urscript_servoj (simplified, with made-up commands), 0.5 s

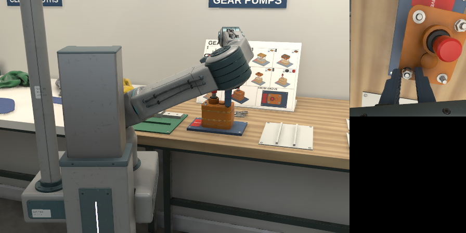R joints -65 -66 -78 110 -63 93 -90, 297 -371 104, 0 0 -100, 100 -3 0, 20. Torso joints 449. Camera -1068 -212 492, 95 2 -31, 2 -100 -1
servoj([-1.1409, -1.1576, -1.3532, 1.9162, -1.1050, 1.6248, -1.5701])
rq_move(208)
set_torso([0.449])

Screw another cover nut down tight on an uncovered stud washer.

servoj([-1.1189, -1.0582, -1.4290, 1.9143, -1.0349, 1.5232, -0.9851])
rq_move(255)
set_torso([0.450])
